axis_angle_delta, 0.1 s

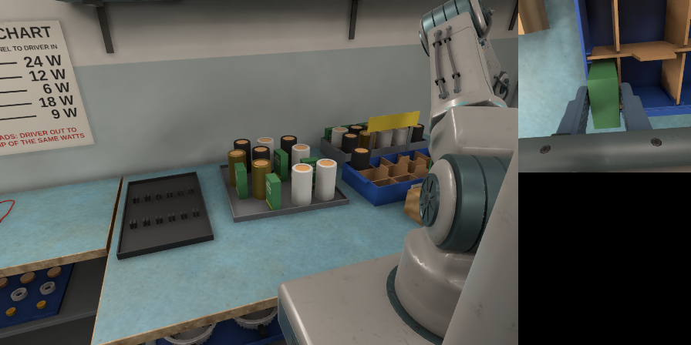R 474 -478 82, 0 2 -100, 100 2 0, 32. Base. Camera -161 332 486, 86 -24 -45, -28 -96 -3

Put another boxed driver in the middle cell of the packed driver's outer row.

position: 0.0 0.0 1.8; gripper: 4.0
base: 0.0 0.0 0.0
